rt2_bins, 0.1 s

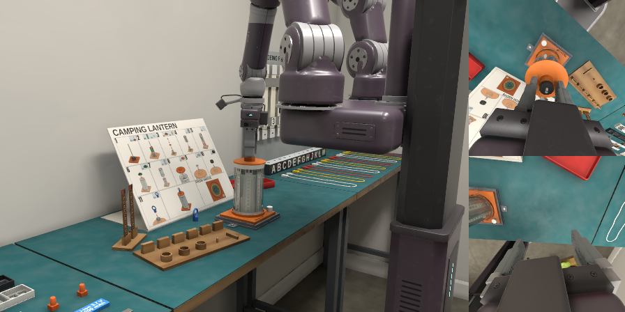R 338 -299 218, -1 0 -100, 27 -96 0, 94. L 342 -46 202, 1 0 -100, -42 91 -1, 38. Base. Camera -304 978 407, 56 -81 -18, -82 -57 2

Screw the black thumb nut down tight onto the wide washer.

0 128 128 128 128 128 128 0 128 127 128 128 128 173 152 128 128 128
